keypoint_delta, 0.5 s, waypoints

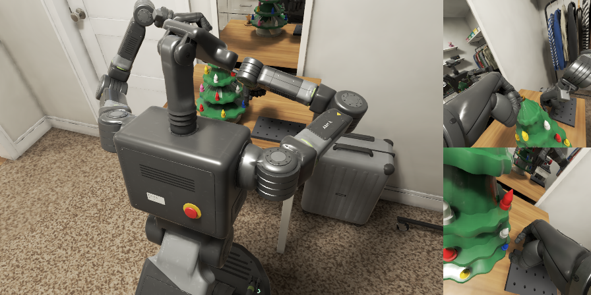R 58 684 941, -15 99 8, 44 0 90, 13, tips 15 27 124, 15 67 125, 6 43 72, -10 40 65, -22 40 58. L -77 465 990, 54 83 -13, -79 44 -42, 0, tips 21 -44 80, 17 -48 125, 6 -44 74, -10 -40 66, -22 -39 60. Base. Camera 1596, -5 70 71, 100 7 0

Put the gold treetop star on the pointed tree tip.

R579491459499500486492501498t500500500i500500500m500500502r500500500l501499502 L432538476458518512459525516t499500500i500500500m500500500r500500500l500500500 B500500500
